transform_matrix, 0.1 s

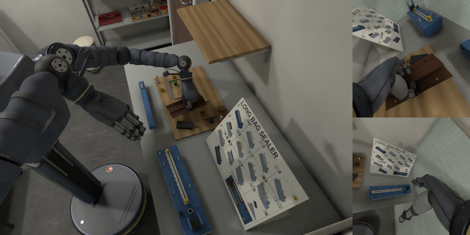R 440 30 439, 0 0 -100, 100 0 0, 96, tips 15 -12 123, 21 106 124, 4 106 125, -13 107 122, -28 104 102. L 494 439 61, -13 -8 -99, -64 76 2, 14, tips 17 -26 107, 17 -66 108, 7 -45 63, -10 -43 56, -22 -42 51. Camera 728 -245 931, -24 55 -80, 95 30 -8
right matrix: 0.000 1.000 -0.001 0.440 1.000 0.000 0.000 0.030 0.000 -0.001 -1.000 0.439; gripper: 0.096; thumb: 0.015 -0.012 0.123; index: 0.021 0.106 0.124; middle: 0.004 0.106 0.125; ring: -0.013 0.107 0.122; little: -0.028 0.104 0.102
left matrix: -0.755 -0.644 -0.126 0.494 -0.639 0.765 -0.082 0.439 0.149 0.018 -0.989 0.061; gripper: 0.014; thumb: 0.017 -0.026 0.107; index: 0.017 -0.066 0.108; middle: 0.007 -0.045 0.063; ring: -0.010 -0.043 0.056; little: -0.022 -0.042 0.051

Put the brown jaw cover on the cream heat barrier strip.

right matrix: 0.000 1.000 0.000 0.440 1.000 0.000 0.001 0.029 0.001 0.000 -1.000 0.439
left matrix: -0.651 -0.750 -0.120 0.504 -0.743 0.662 -0.105 0.404 0.158 0.021 -0.987 0.076; gripper: 0.000; thumb: 0.017 -0.036 0.102; index: 0.019 -0.054 0.102; ring: -0.010 -0.044 0.055; little: -0.021 -0.042 0.051
